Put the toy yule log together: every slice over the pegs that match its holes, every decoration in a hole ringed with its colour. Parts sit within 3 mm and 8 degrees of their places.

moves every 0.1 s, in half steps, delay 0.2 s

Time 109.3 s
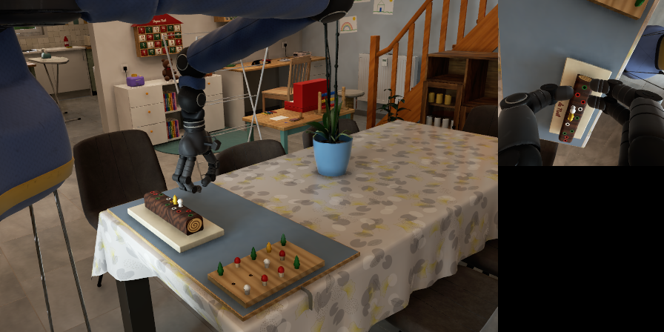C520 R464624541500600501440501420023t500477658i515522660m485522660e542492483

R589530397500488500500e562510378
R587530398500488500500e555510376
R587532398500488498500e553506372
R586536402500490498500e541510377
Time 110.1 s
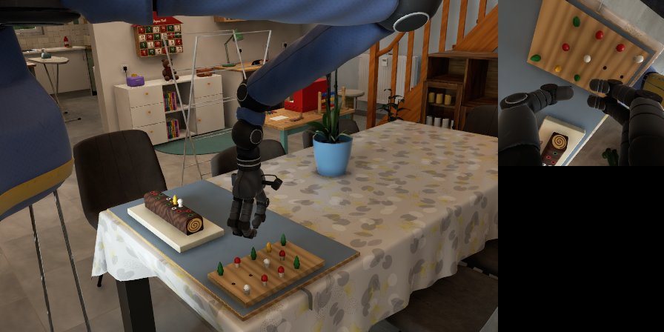C520 R500641501500600500454500411023t500477658i515522660m485522660e562497435

R506526491500498498500
hold
hold
R498498498
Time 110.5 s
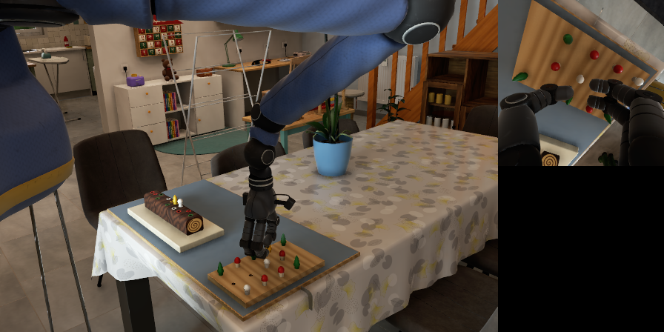C520 R503648498500600500456500410023t500477658i515522660m485522660e563500432

hold
hold
hold
hold
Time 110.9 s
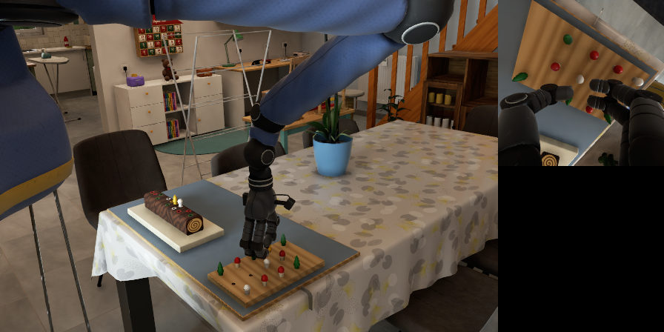C520 R503648498500600500456500410023t500477658i515522660m485522660e563500432

hold
R496496501
hold
R498496500
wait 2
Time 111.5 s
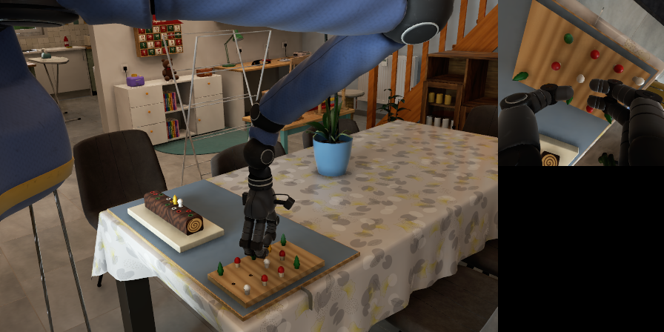C520 R503648498500600500456500410023t500477658i515522660m485522660e563500433

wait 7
R497516497
R497532497
R499536496
R498528498e497512507
R498522500
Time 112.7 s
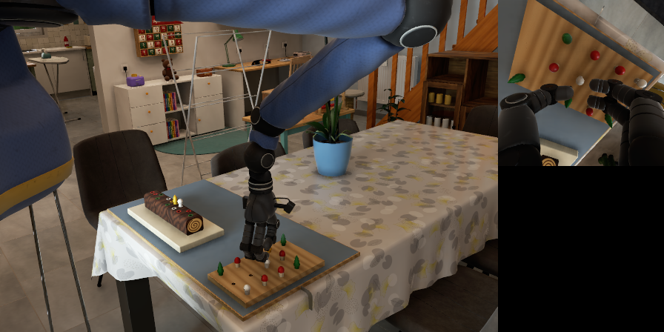C520 R503653498500600500456500410023t500477658i515522660m485522660e562503434

R496516501
R498508498
hold
hold
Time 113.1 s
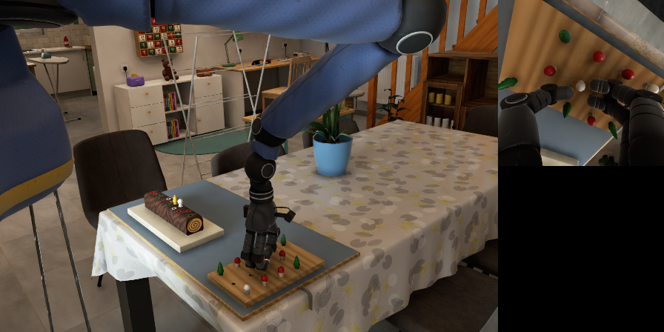C520 R503658498500600500456500410023t500477658i515522660m485522660e562505435

hold
Rt500506500i500495500m500495500
hold
Ri500495500m500495500
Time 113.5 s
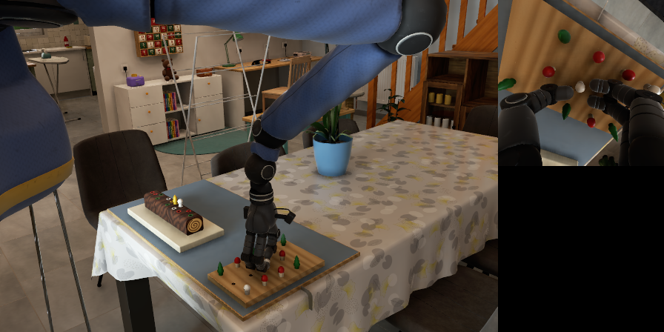C520 R503658498500600500456500410021t500478658i515521660m485521660e562505435

Rt500503500i500495500m500495500
Ri500495500m500495500
Rt500503500i500495500m500495500
Rt500503500i500495500m500495500
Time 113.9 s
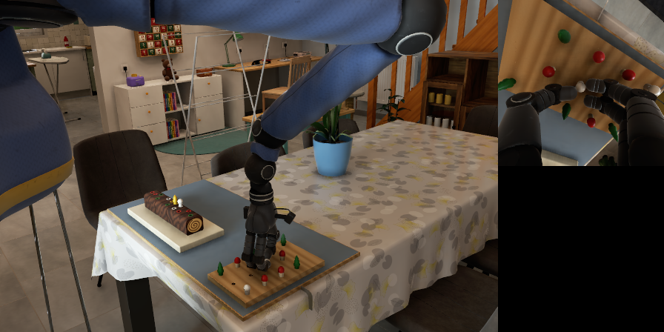C520 R503658498500600500456500410009t500483658i515515660m485514660e562505435

Rt500499500i500499500m500495500
Rt500500499i500499499m500500499
Rt500502498i500497498m500500499
Rt500504498m500500499
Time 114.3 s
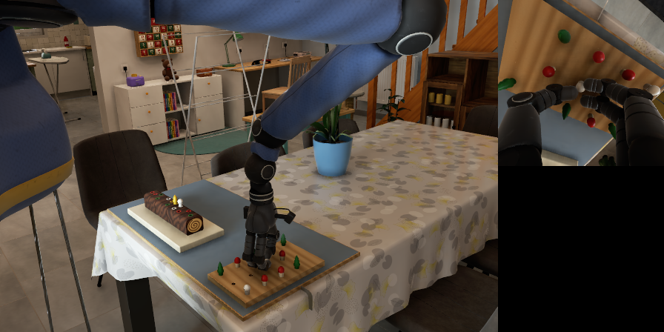C520 R503658498500600500456500410005t500483659i515513661m485509660e562505435

hold
R498494498
R498486498i500496498m500499500
R498480498
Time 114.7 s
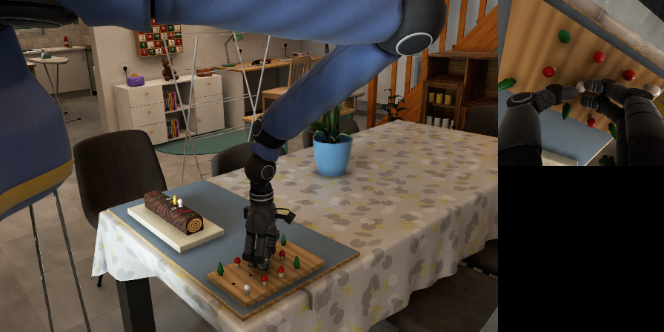C520 R503658498500600500456500410004t500484658i515513661m485509659e562505435

R496476499
R494462501500498500500
R495438503500496500500
R478422521500488500500e504460507
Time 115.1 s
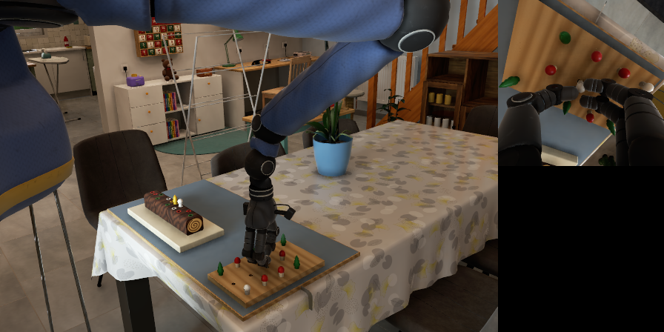C520 R503653498500600500456500410004t500484658i515513661m485509659e562503433

R447422548500480500500
R418436575500472500500
R406456587498466498500
R402470588498464498500e454492632
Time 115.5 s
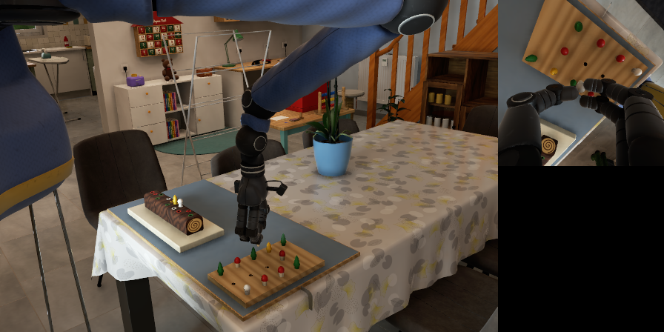C520 R494638506500600501468501405004t500484658i515513661m485509659e561496443

R401476591500462500500e448490630
R404478588500462500500e444492620
R402478586500462500500e439496615
R400478589500462500500e434494612
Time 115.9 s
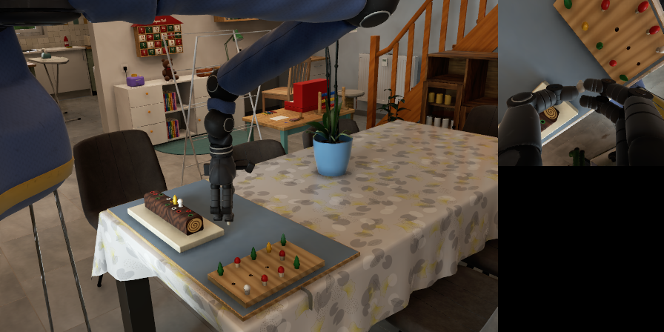C520 R474633525500600500495500400004t500484658i515513661m485509659e550494470

R402480588500462500500e429492607
R403480590502462500500
R402484588502464500500
R402496586500466500500
